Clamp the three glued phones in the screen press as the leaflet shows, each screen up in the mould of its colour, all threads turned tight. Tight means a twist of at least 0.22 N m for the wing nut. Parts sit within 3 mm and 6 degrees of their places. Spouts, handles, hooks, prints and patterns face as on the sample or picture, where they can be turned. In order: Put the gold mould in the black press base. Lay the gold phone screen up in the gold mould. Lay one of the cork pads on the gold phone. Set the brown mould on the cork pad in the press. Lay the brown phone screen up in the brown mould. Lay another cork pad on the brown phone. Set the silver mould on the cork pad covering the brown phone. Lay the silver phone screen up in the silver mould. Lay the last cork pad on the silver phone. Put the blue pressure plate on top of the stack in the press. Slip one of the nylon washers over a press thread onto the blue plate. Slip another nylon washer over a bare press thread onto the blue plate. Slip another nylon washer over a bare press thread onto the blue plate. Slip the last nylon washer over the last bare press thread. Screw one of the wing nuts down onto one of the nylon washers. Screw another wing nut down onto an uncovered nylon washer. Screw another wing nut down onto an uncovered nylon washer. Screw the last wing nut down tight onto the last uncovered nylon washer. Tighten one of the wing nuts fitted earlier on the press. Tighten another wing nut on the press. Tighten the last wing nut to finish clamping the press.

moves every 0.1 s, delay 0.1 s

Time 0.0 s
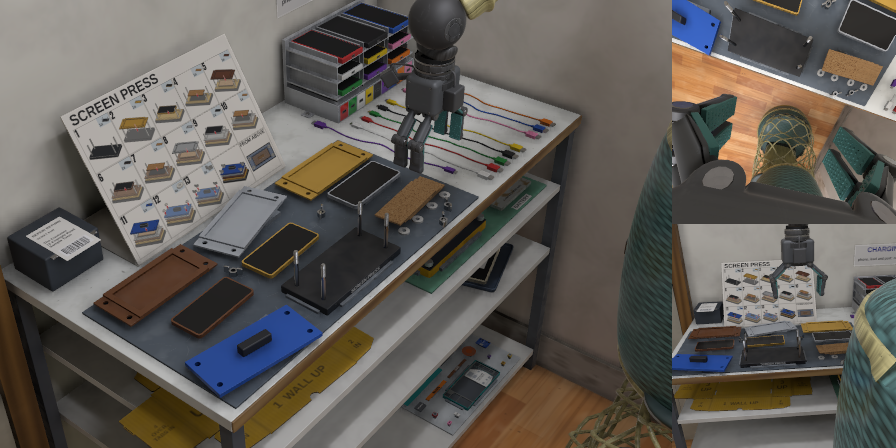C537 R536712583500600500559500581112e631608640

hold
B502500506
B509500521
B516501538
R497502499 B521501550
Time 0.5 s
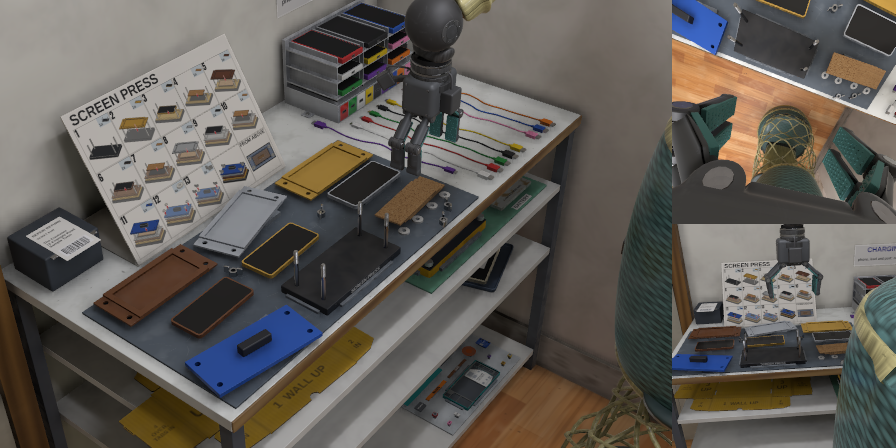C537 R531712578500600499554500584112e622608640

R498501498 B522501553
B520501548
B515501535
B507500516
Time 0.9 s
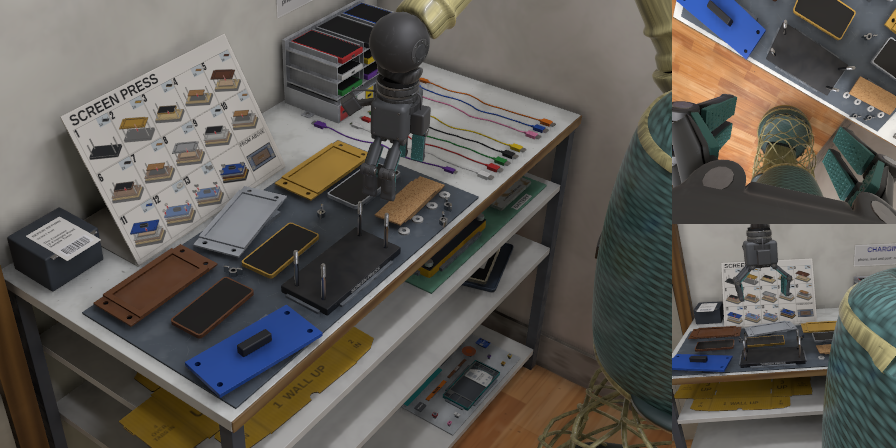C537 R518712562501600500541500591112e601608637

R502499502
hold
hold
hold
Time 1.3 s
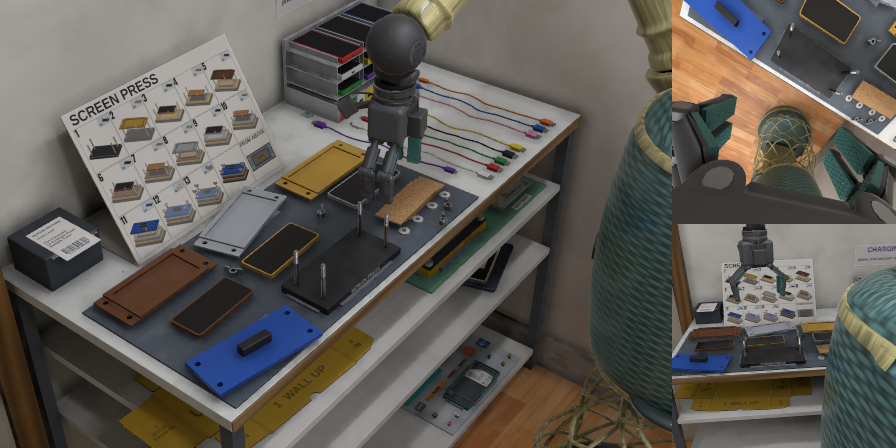C537 R519712563501600500541500591112e601608637

R500500499
hold
hold
hold
R499495502500499500500
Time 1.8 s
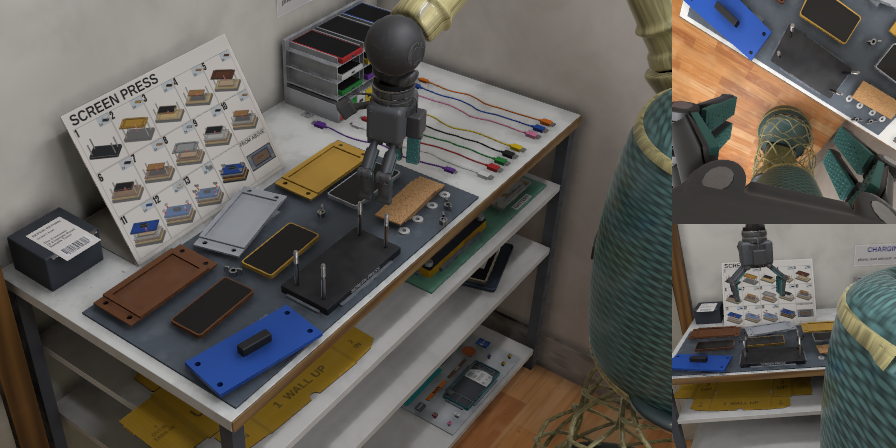C537 R519712563501600500541500591112e601608637

R499492507500497501500
R496494516500494501500
R493500526500491500460
R490511537500487499460e494515533
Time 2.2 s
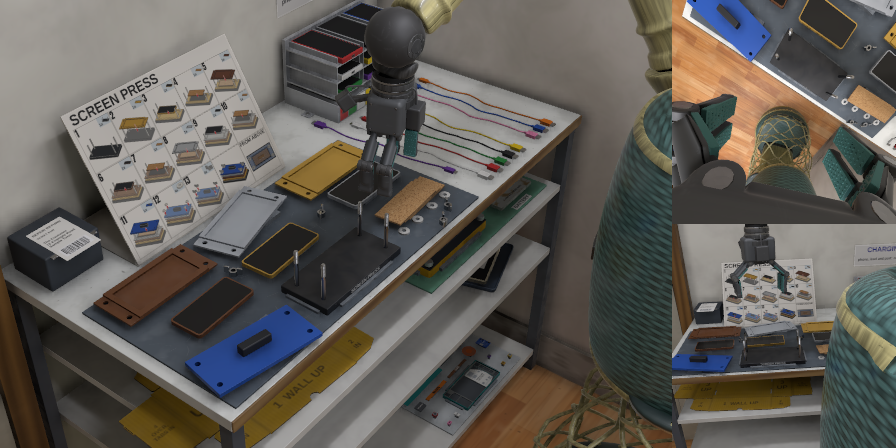C537 R518710568500600500535500594112e602609643

R488520544500484500460e492521540
R487523547500483500460e492523540
R487524548501482500460e494524539
R488524547501482500500e495525538
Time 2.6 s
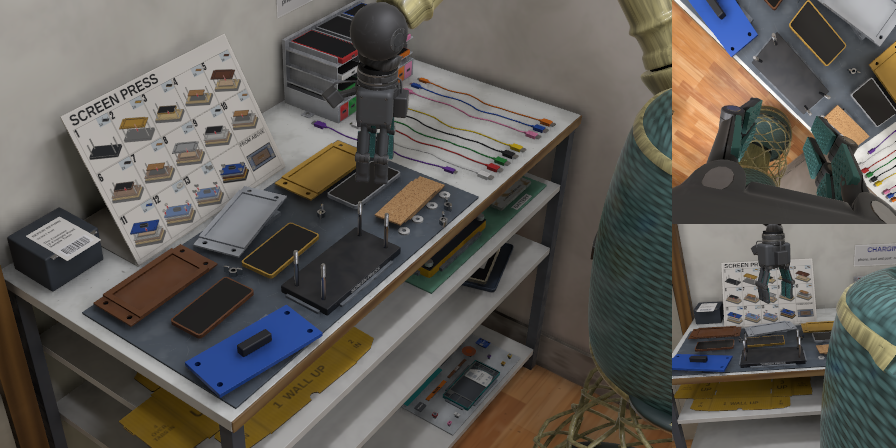C537 R513718587500600499511501599045e599620661

R488524547501482500500e497525537
R487525548500482500500e498526536
R487525548500483500500e499527534
R487524547501483501500e500527532
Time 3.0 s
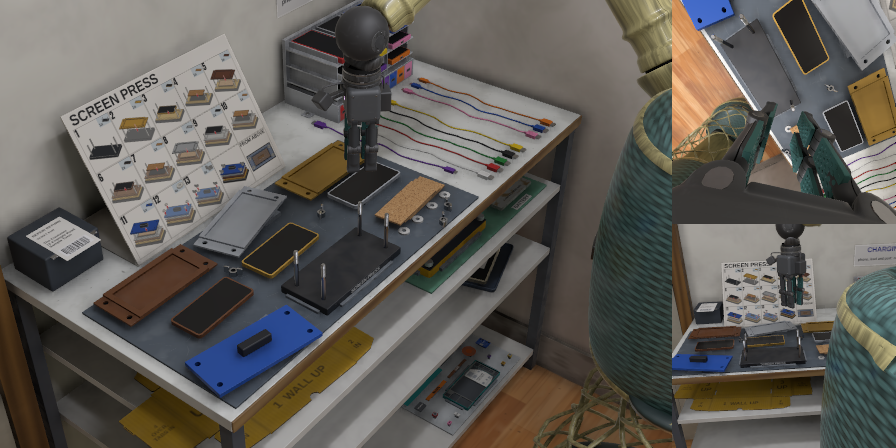C537 R507729609501600499483501599030e598632678

R487524548501482501500e501527531
R487524548501482500500e501527529
R487524547501483500500e501527527
R487524547501483500500e502527525
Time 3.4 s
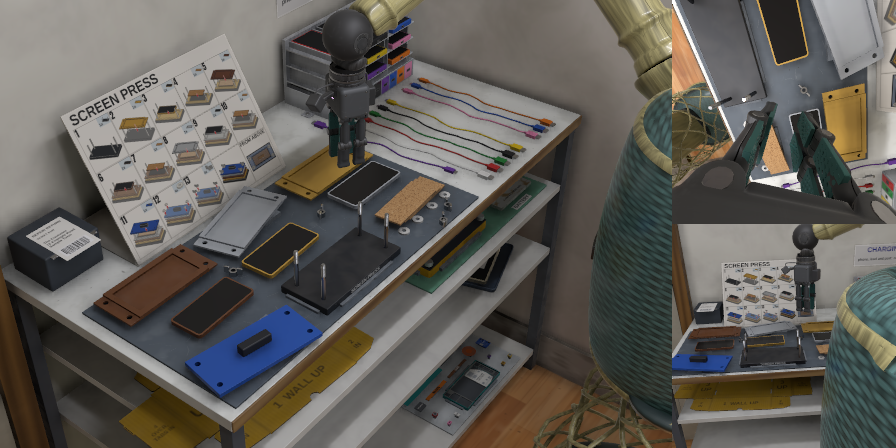C537 R502740630500600499457501590030e598644691

R488524547500482500500e503527523
R487524547500482501500e503527522
R487524546501483501500e502526520
R488524542501484501500e501525517
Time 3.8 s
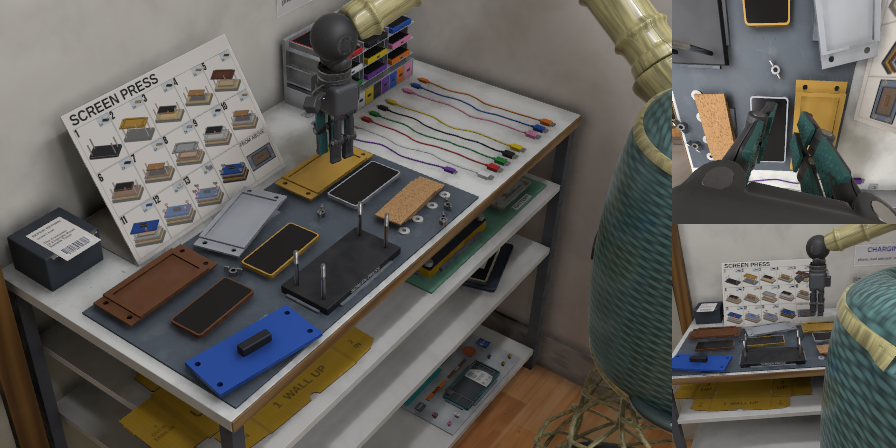C537 R497751652500600499435501576030e600657701

R489524537501486500500e499523513
R492518526501491500500
R496512515500494501500
R498504506
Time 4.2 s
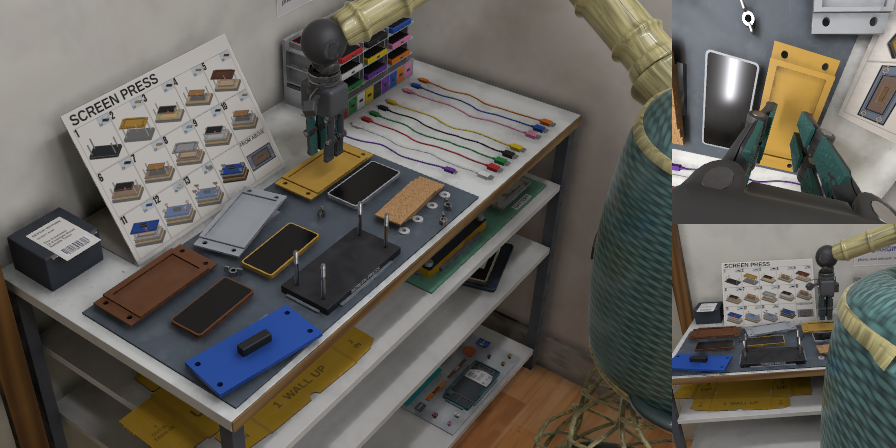C537 R493761666501600499422501563030e599664706

R500501501
R500500499501500500500
hold
hold
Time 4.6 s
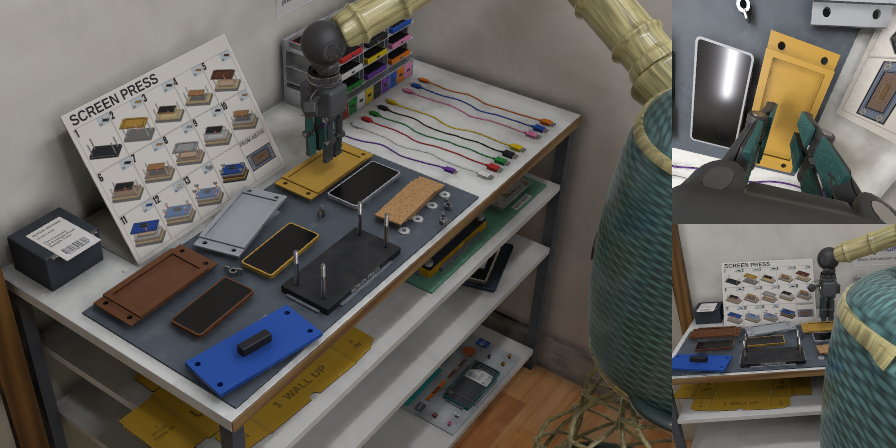C537 R493762667500600500421500561030e599664706

hold
R500505499
R500511499500501500500
R501517500
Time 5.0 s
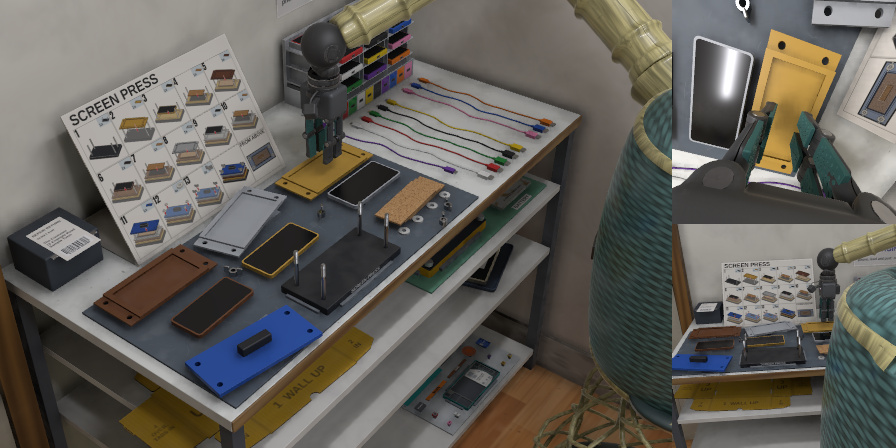C537 R493764667500600500421500562030e599665706

R501519500
R501514500
R500507500e498506502
R499502501
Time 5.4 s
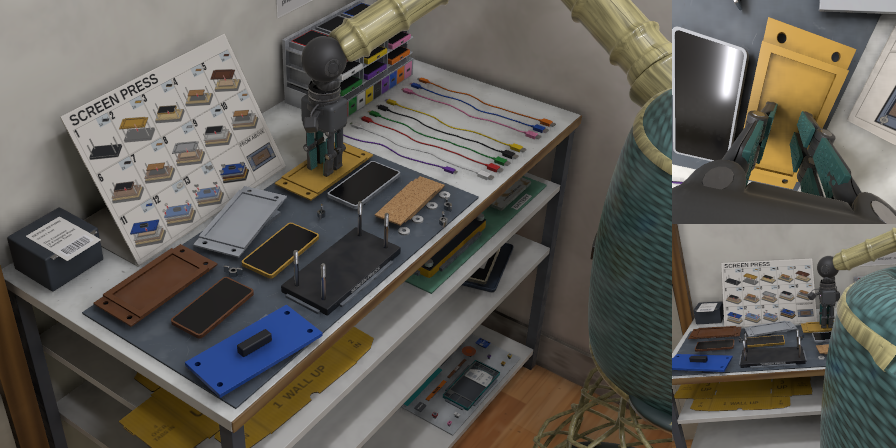C537 R493770667500600500422500562030e597668706

R497501502
R496501503
R496501503
R497498502
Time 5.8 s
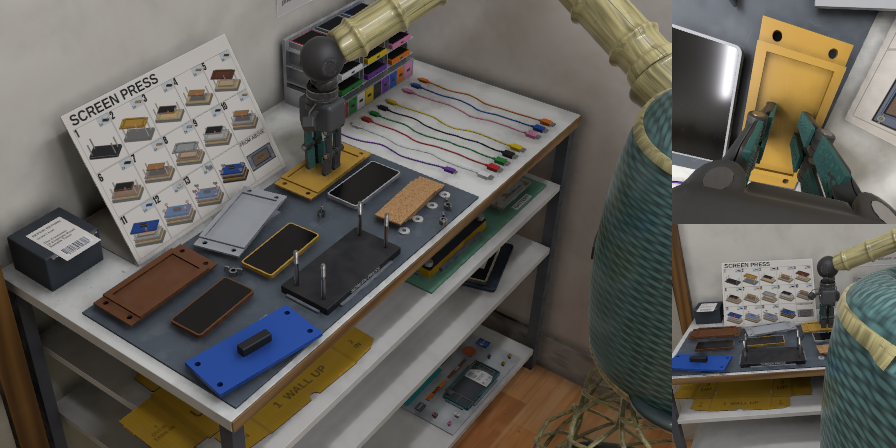C537 R492770668500600500422500562030e597668706

R499494501
R501487502
R502483502500500500540
R502485502500500500540
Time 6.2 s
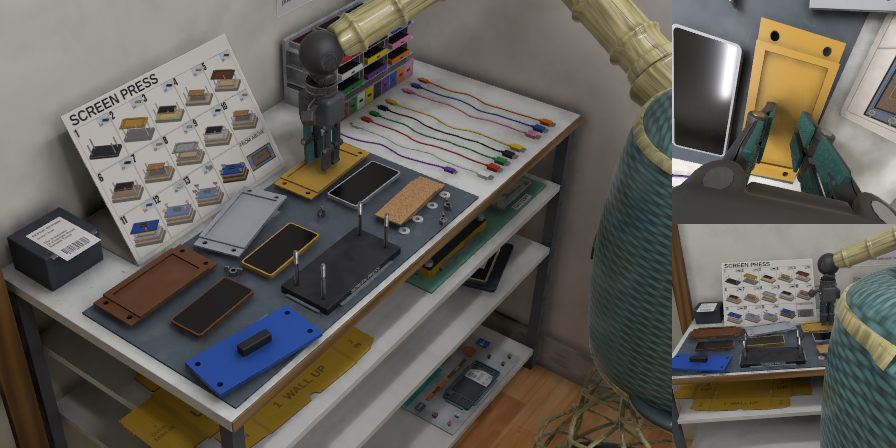C537 R492765669500600500422500562032e598666706

R502490502500500500540
R501495501500500500540
R500499500500500500533
hold
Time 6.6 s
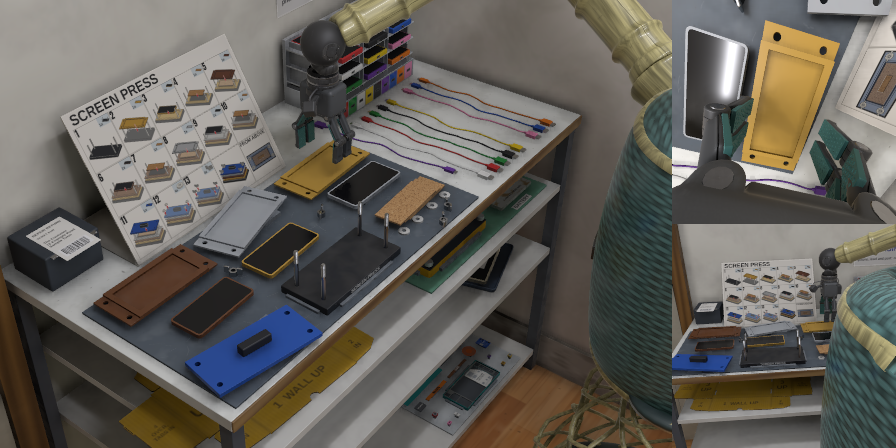C537 R492763670500600500422500562104e600665706

R500500500
hold
hold
hold
R501507499500499500496e498506502
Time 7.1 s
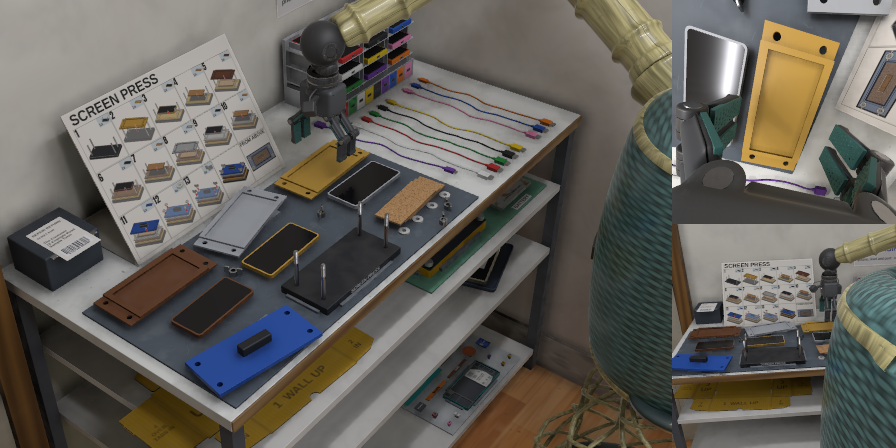C537 R492763670500600500422500562105e600665706

R502514498500498499500e496509502
R501520498500498499500e495509502
R501520498500498500500e495509502
R501516499
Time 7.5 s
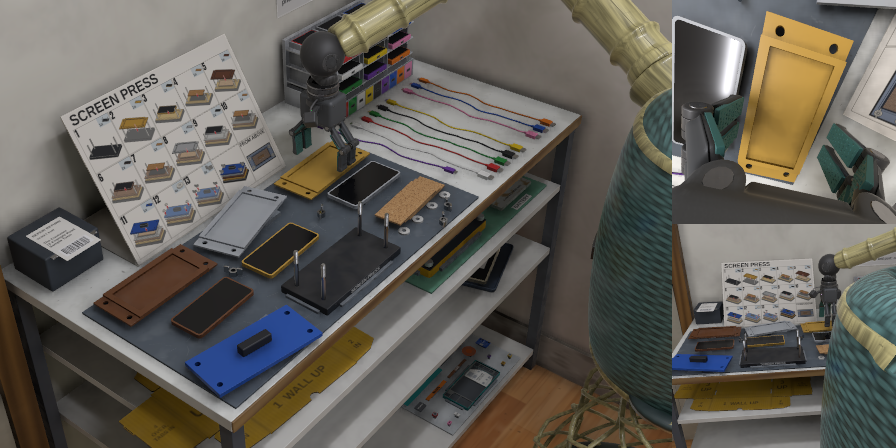C537 R493771669501600500420501560101e598669707

R501509500
R500504499
R500501499
hold
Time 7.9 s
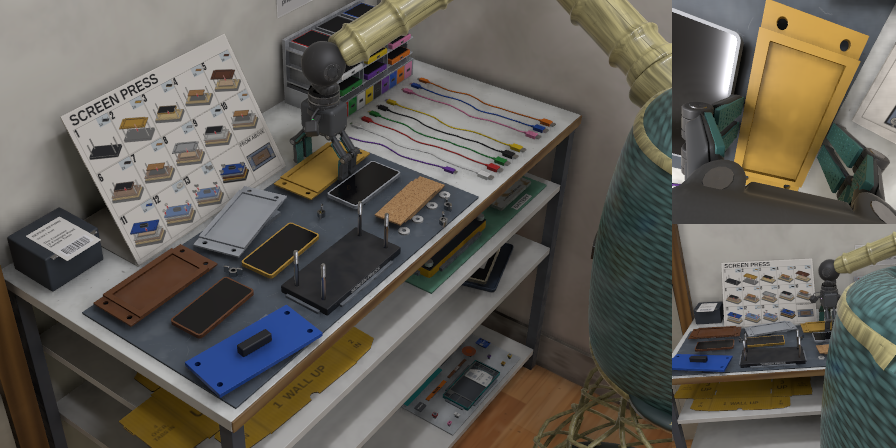C537 R493773669501600500420501559101e597670707

R500499500500499500460
R500499500500499500460
R500500499501500500460
R500500499501500500490
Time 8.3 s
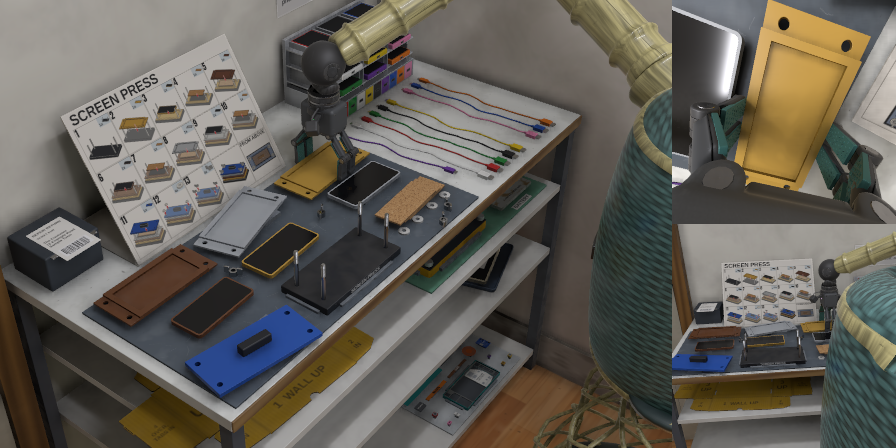C537 R493773669501600500419501559095e597670707

R500499499500500500490
R500494497500500500490
R501486492
R503477481
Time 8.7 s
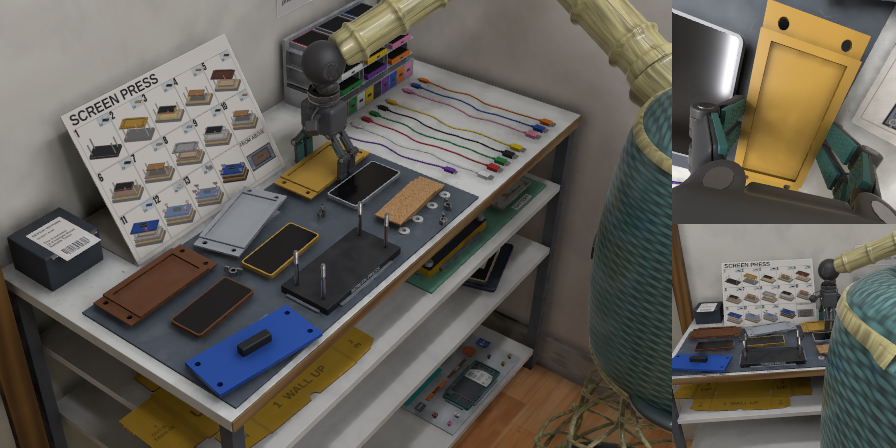C537 R493771668501600500419501559095e597668706

R504471471500501500500e501485492
R504471462e498483489
R505473456e494481485
R506474453e493480483
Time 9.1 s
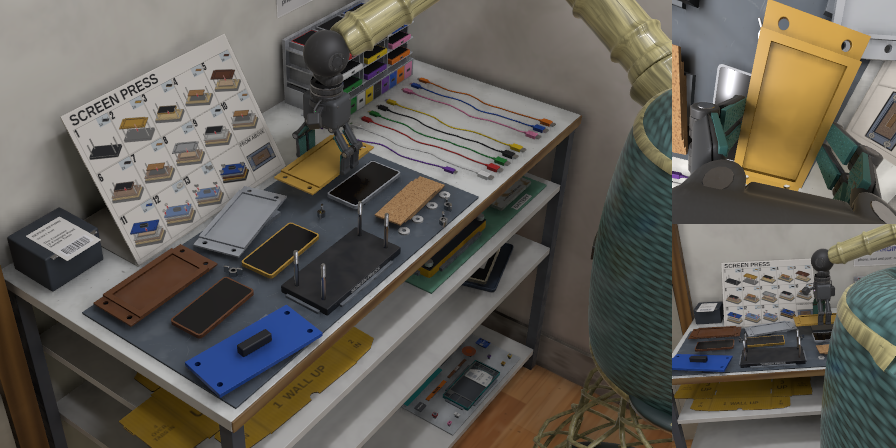C537 R495759652501600500420500560095e596660701

R507474451500501500500e492481482
R506476451
R506479451
R506486450e487485478
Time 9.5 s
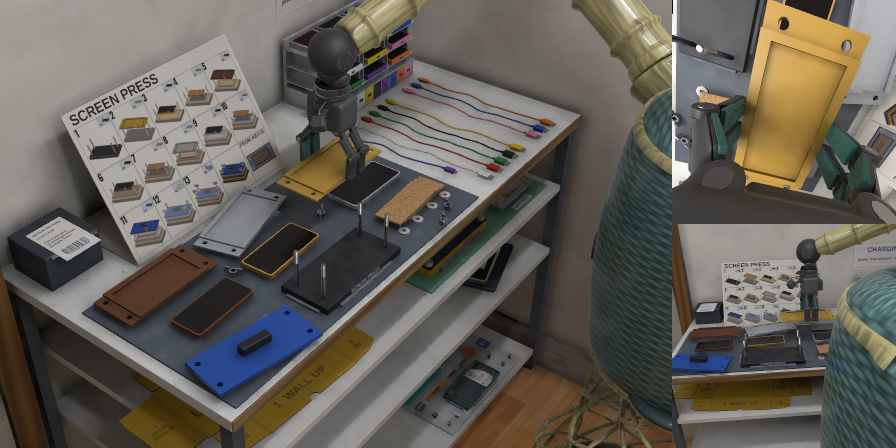C537 R497749631500600501420500560095e592651692

R507490448499501500500e485488478
R507495447e482489475
R507498446e481490473
R507501447e480492471
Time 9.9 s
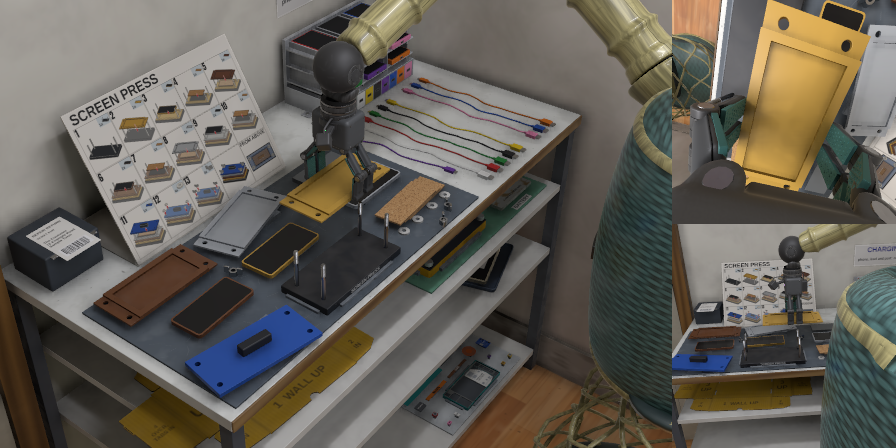C537 R500746605501600500421500561095e584646681

R506503451500501500500e481493472
R505507459
R504511470
R503511482
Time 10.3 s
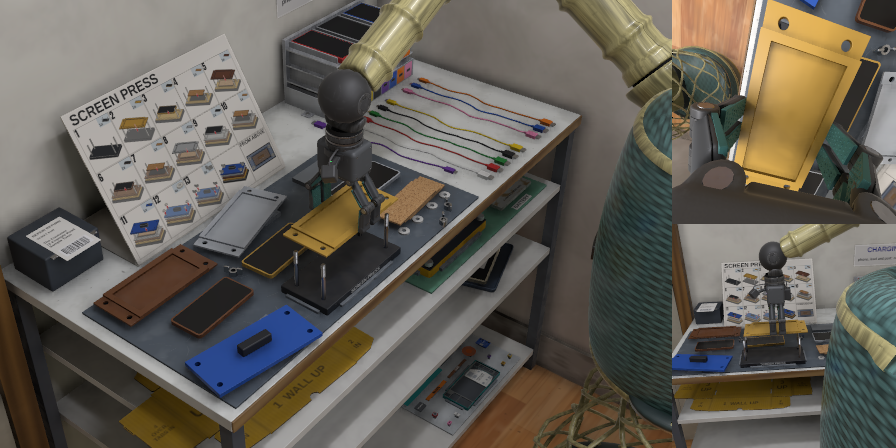C537 R502750588501600501422500562095e576644669

R501507492
R500503498
hold
hold
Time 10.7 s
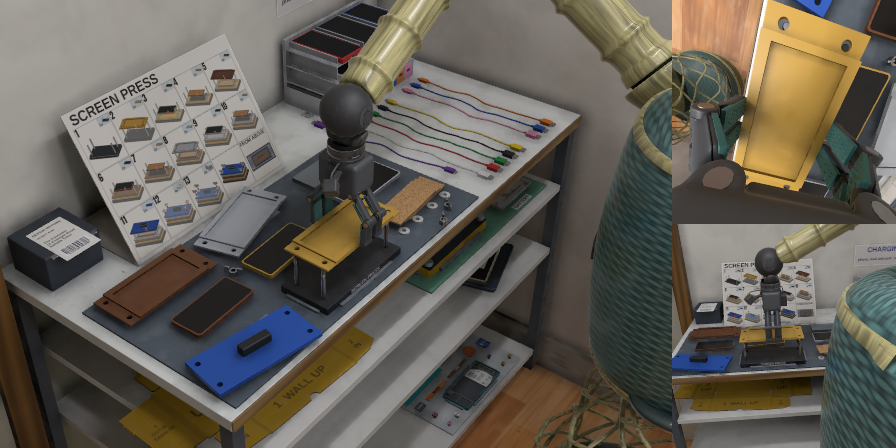C537 R502752587501600500421500562095e575644668

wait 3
R499501500
R498502500
R499505500
R500508500
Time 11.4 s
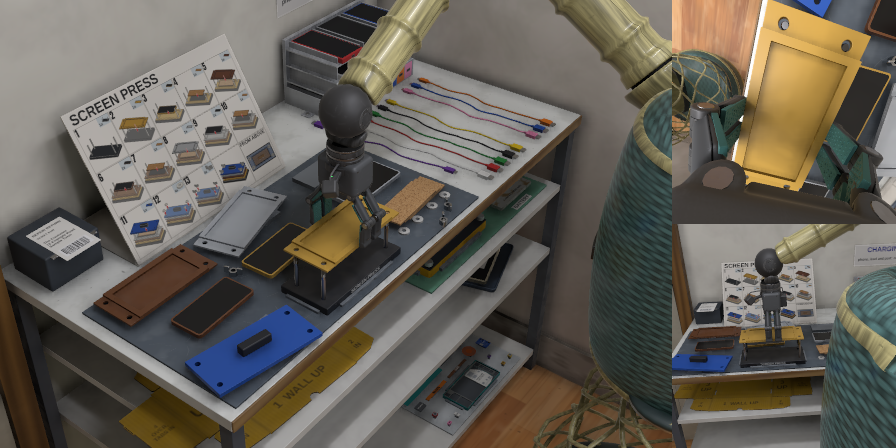C537 R502753587501600500421500562095e574645668

R500515500e494509502
R500521500
R500525500
R500524499
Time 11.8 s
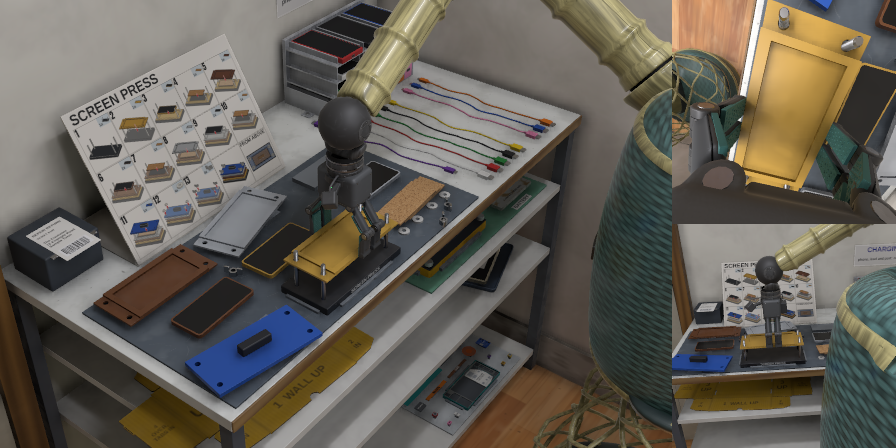C537 R501761587501600500422500562095e570649668

R501523499e491511499
R501520500
R500513500
R500506499
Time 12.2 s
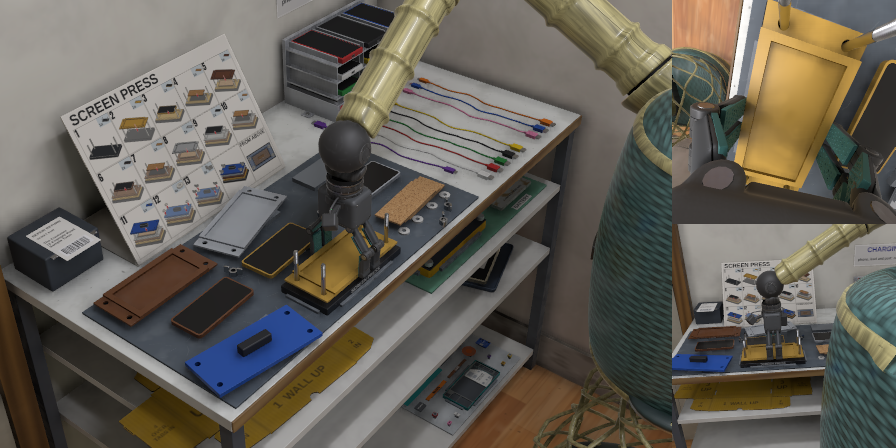C537 R502771587501600500422500562095e567653667

hold
hold
R500502500500501501510
hold
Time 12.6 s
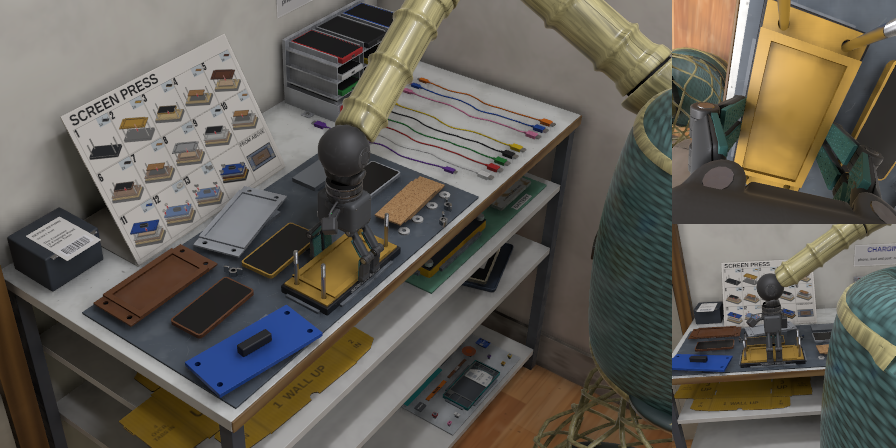C537 R501771587501600500422501562095e567653667

hold
hold
R499496501
R496491502500499500500
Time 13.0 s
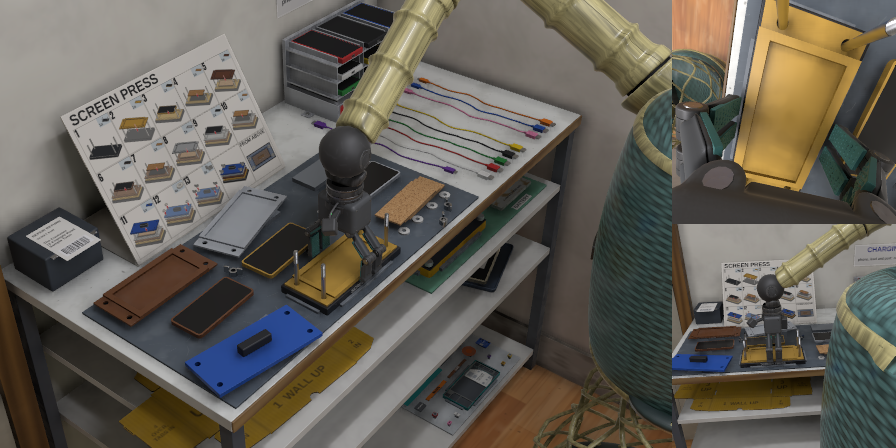C537 R501772587500600500422500563105e567653667

R488486505
R478482508500499500500
R468482512500498500477e497507503
R460485516500497500500e493512502
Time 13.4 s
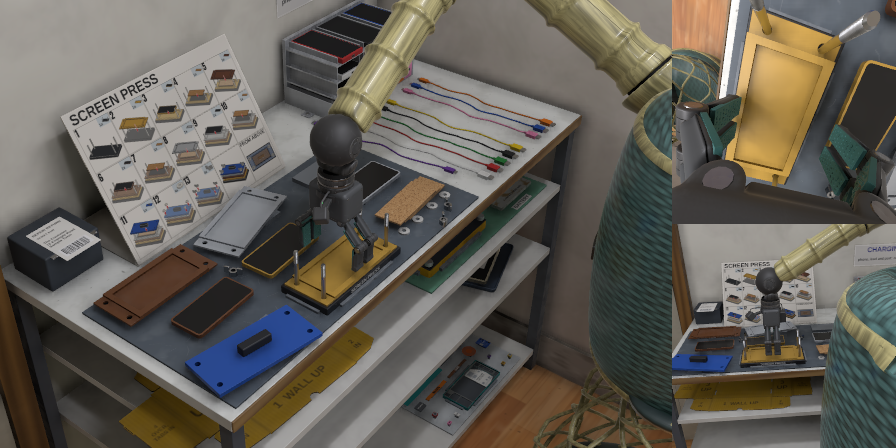C537 R492764591500600500421501561105e567653668

R458490517e490514499
R460495516501498500500e488514497
R469498512501498500500e490512496
R480500508
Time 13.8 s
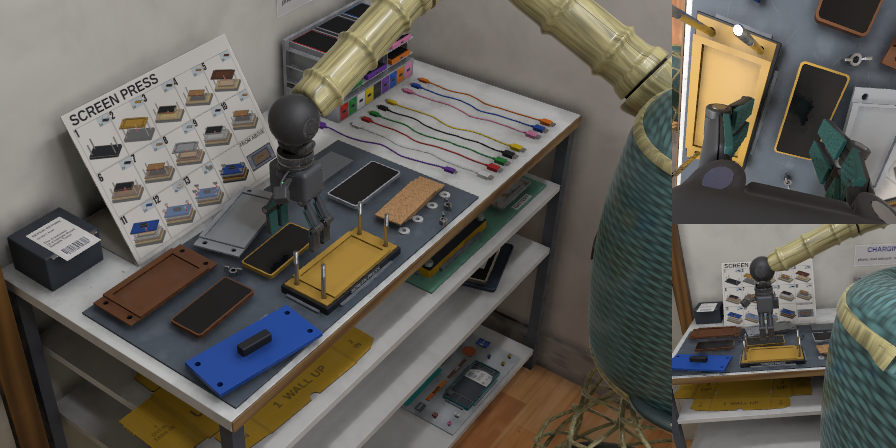C537 R477761598501600500419501558082e563659667

R490500504500499501500
R496499501
hold
hold
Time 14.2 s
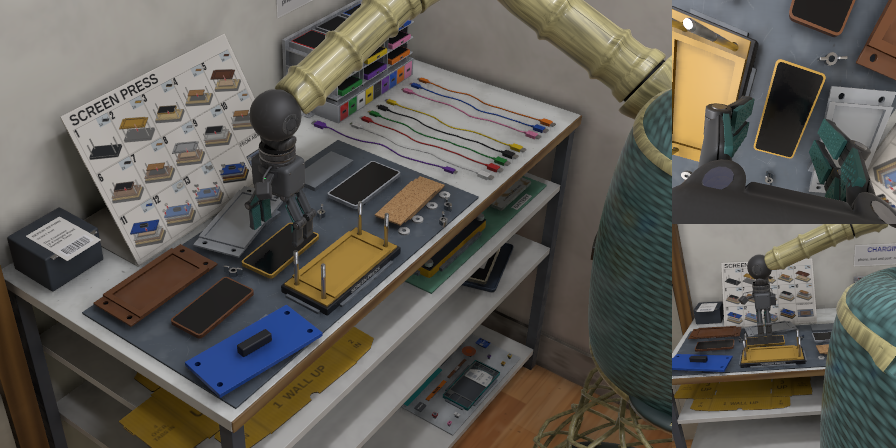C537 R473761599501600500418501557082e562660667

R499507500
R499514500
R499520500500501500500
R499521501e494510500
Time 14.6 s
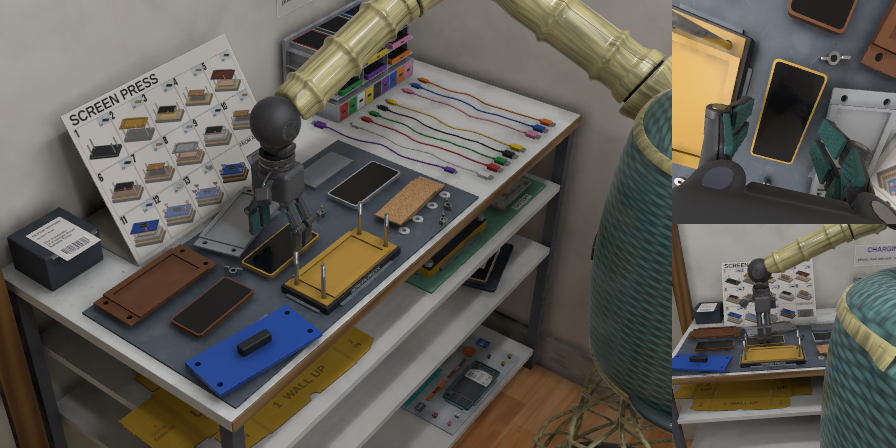C537 R472767600501600500418501558082e560662666

R499516500e495509501
R500509500e497505501
R501504500
hold
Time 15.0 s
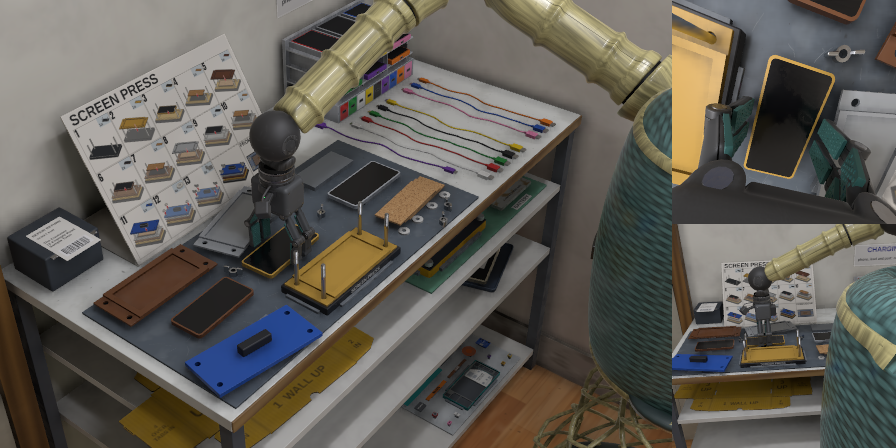C537 R472772600501600500419501558082e559665667

hold
R500499499500500500460
R500499499500500500460
R500500500500500500460
R500500500500500500490
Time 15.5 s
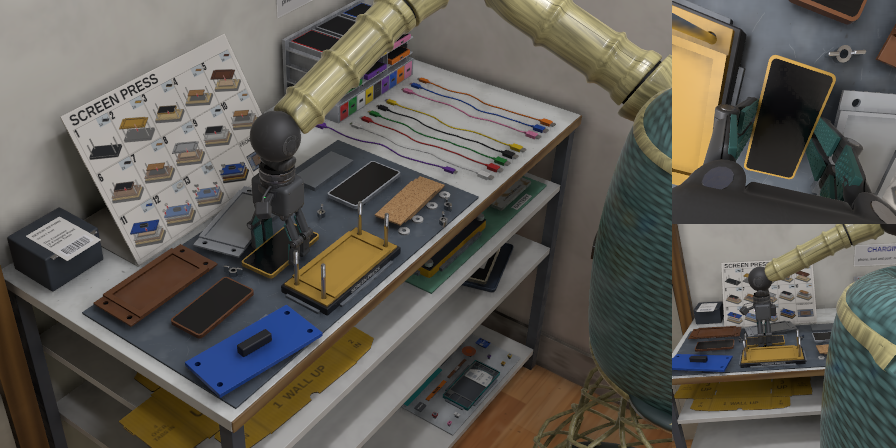C537 R472772600501600500419501558071e559665667

R500496500500500500490
R500489500500500500490
R502478499
R507467497e511484502
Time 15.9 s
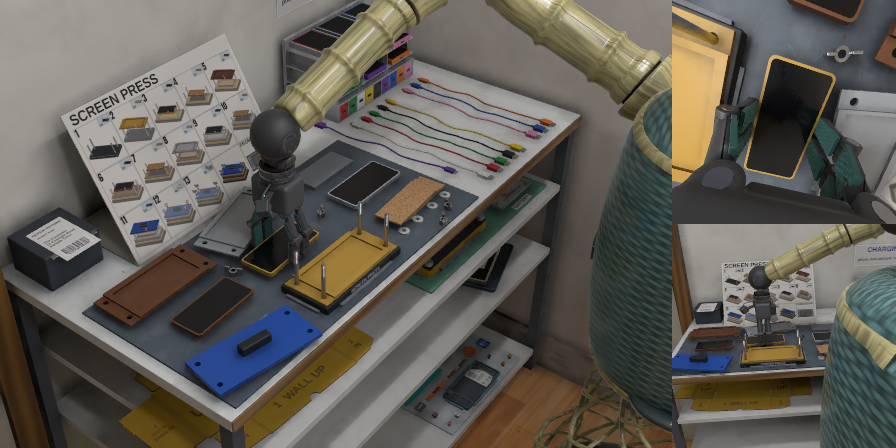C537 R472769600501600500419501558072e560662667

R512459494500501500500e515479502
R518456491e517475501
R523456488500501500500e519473501
R528459486e520473501
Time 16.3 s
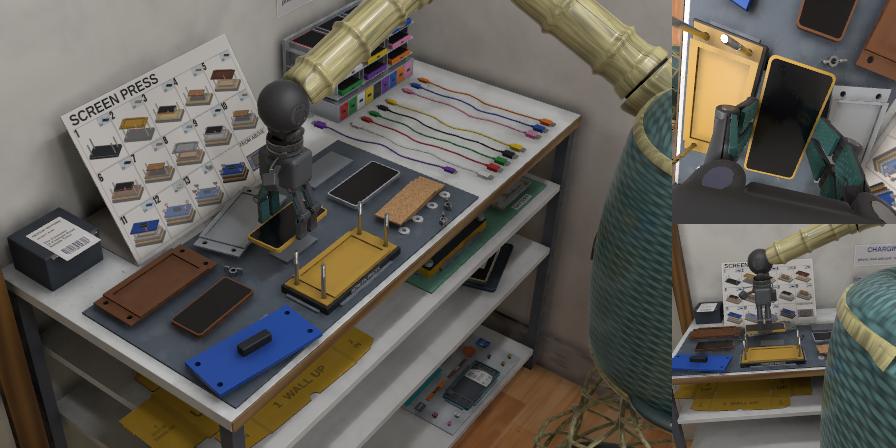C537 R480749596500600500419500559072e568652668

R530471486500501499500e518478501
R530488486500502499500e513485500
R527509487e506494500
R524528489500501500500e498502500
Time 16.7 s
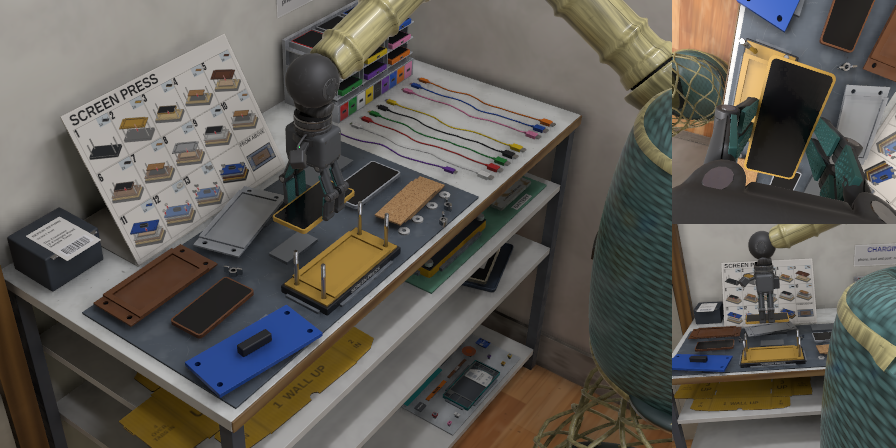C537 R491742590500600500420500561072e574644668

R520541491500501500500e492508499
R514546493500501500500e488512497
R510539495
R507528497
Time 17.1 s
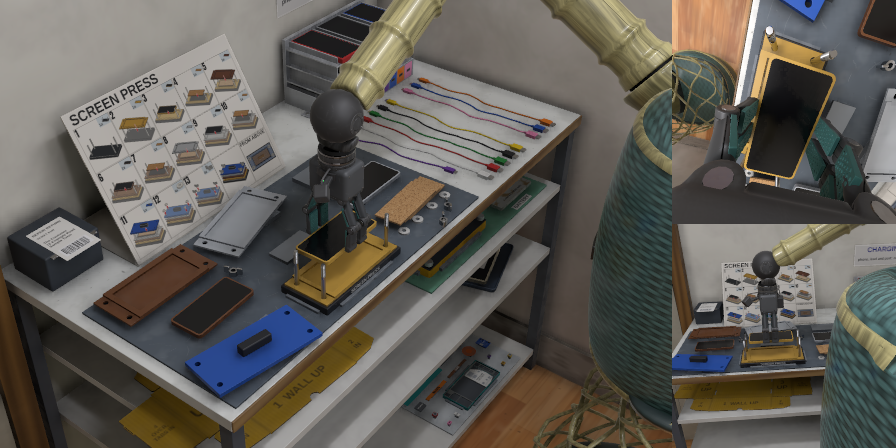C537 R499760586500600500421500562072e570649666

R504514498500501500500
R501505499
R500500500
hold
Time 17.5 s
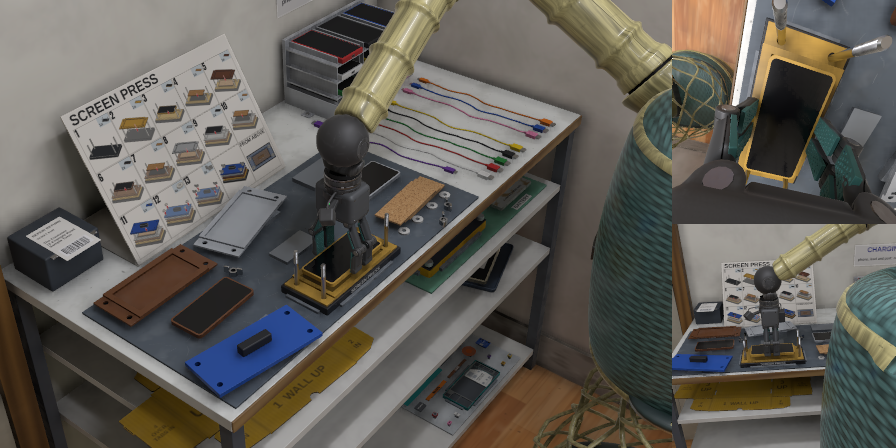C537 R500766586500600500422500562072e568650666

hold
hold
R500500499
R500502499
R500504499500499500500
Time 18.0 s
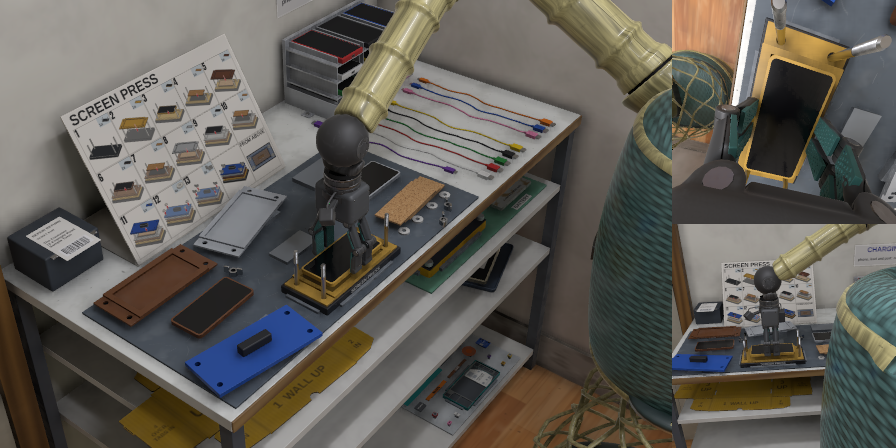C537 R500766586500600500422500562072e568650665

R500505499
R500505500
R500503500
hold
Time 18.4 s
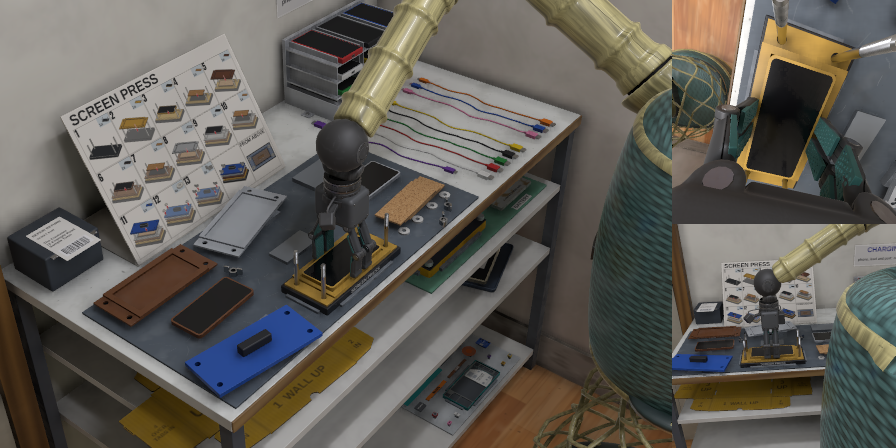C537 R500768586500600500421500562072e567651665

hold
hold
R500500500500500500510
hold
hold
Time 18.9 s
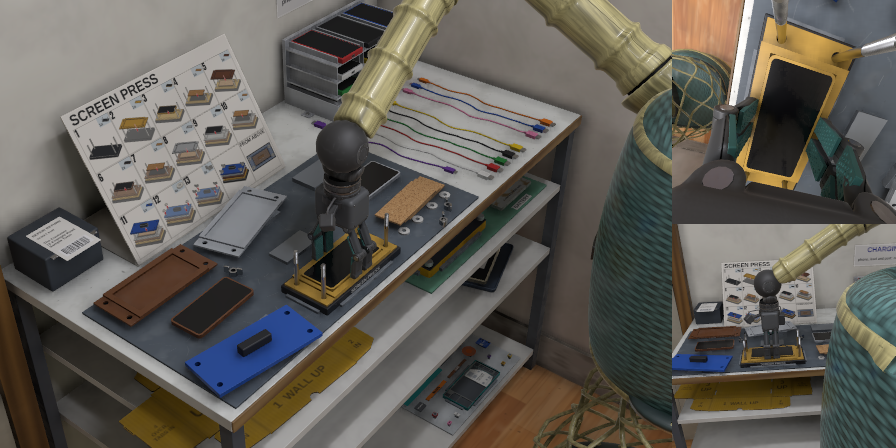C537 R500768586500600500421500562082e567651665

hold
R500499500
R501492501e504499505
R503482504e509495509
R507471511e518488513
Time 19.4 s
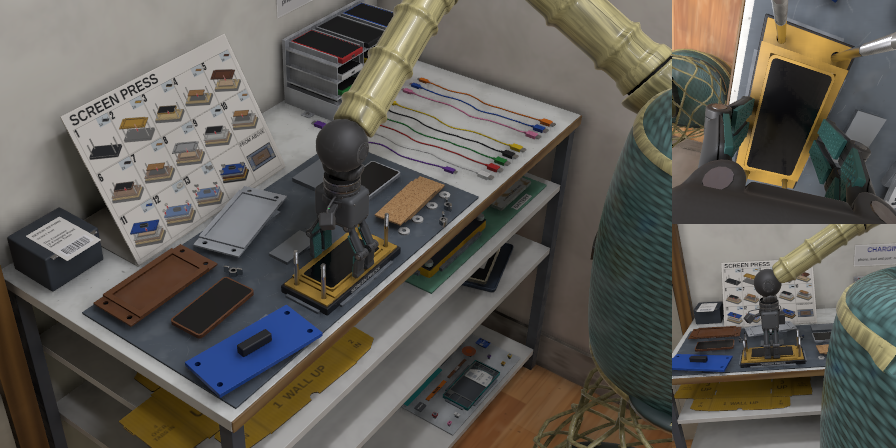C537 R501764586500600500421500562082e569650667

R511463517500499500486e526484517
R516460523e532484523
R519463529500498499500
R522472535
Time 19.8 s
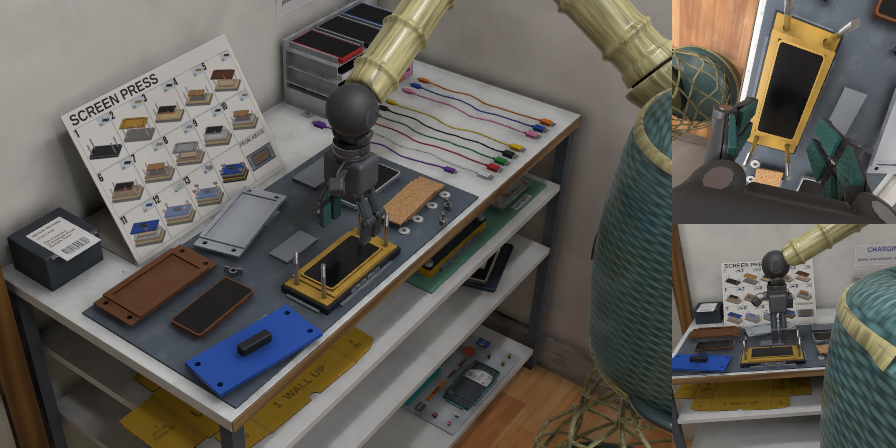C537 R506750594500600500421500561068e583643677

R525484539500499500500e538497532
R526498541500498500500e536504535
R527510543e533509534
R527519543500499499500e532512533
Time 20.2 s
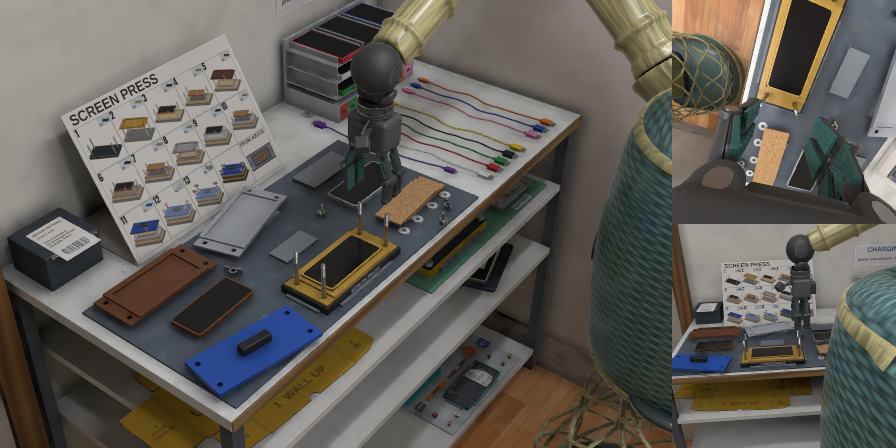C537 R517745612499600499419500558068e600643691

R527523542501499499500e531515532
R525525539501498499500e527516528
R521525533e522516523
R515520522
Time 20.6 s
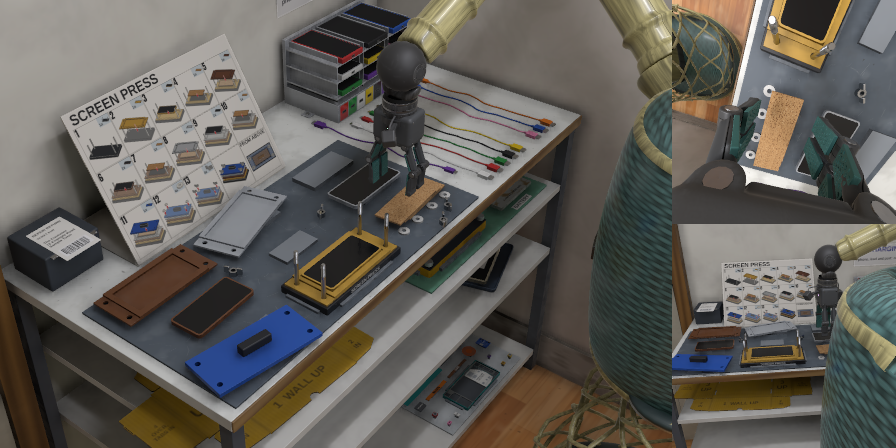C537 R529755629500600499418500557068e612651704

R509513514
R504506506
hold
hold
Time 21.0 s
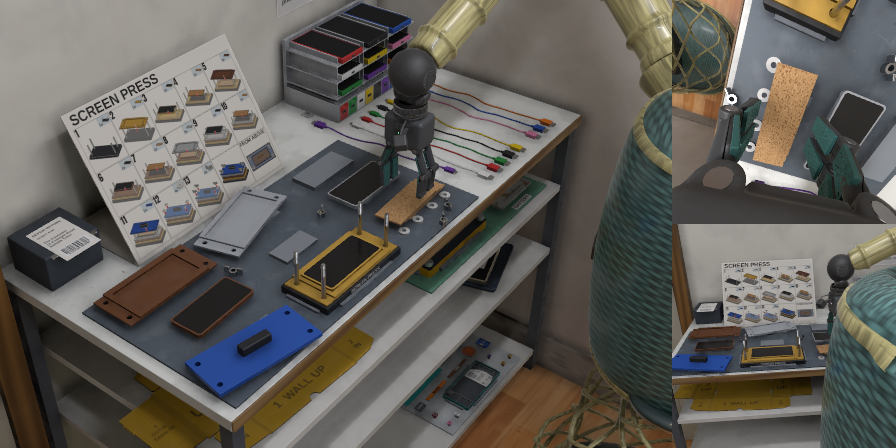C537 R533760635500600500418500557068e615653706

hold
hold
hold
R500506499
R500512499
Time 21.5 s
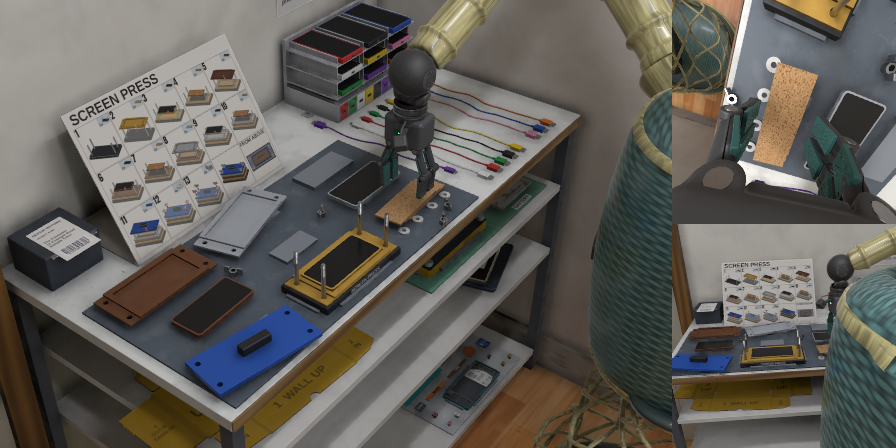C537 R533761635501600500418500557068e614653706

R500518499
R500521499e491509502
R500516499
R500509499
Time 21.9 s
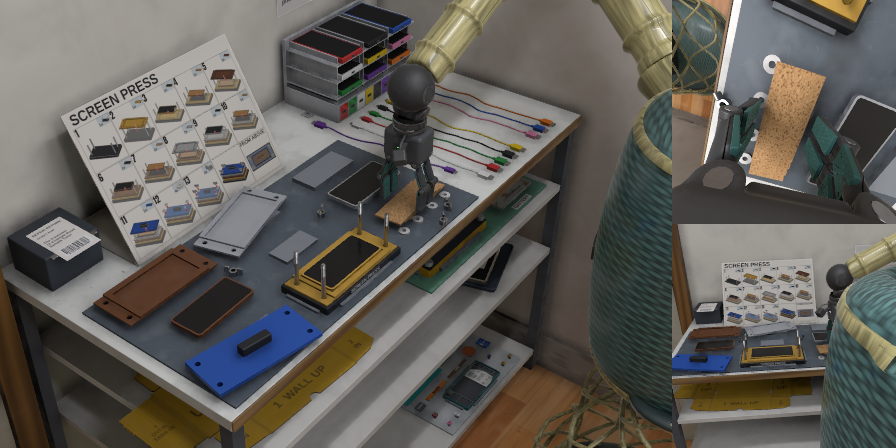C537 R533769634501600500418501557068e610656706

R500503499
hold
R500499500500500500460
R500500500500500500460
